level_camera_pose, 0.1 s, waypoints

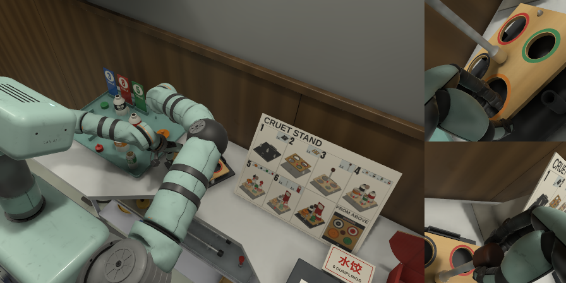R -45 789 744, 0 100 0, 100 0 2, 23, tips 13 21 104, 19 57 106, 3 56 105. L -125 922 744, 0 100 0, -86 0 -52, 9, tips 13 -28 104, 17 -49 105, 3 -50 105. Base. Camera 1765, 0 74 68, 100 0 0
R489697436500600500600500502023t500500500i500500500m500500500 L469730436500600500414500448009t500500500i500500500m500500500 B500500500

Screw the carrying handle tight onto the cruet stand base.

R489697436500600500600500502028t500497500i500503500m500503500 L469731436500600500415500448000t501484495i500512495m501505498 B500499500
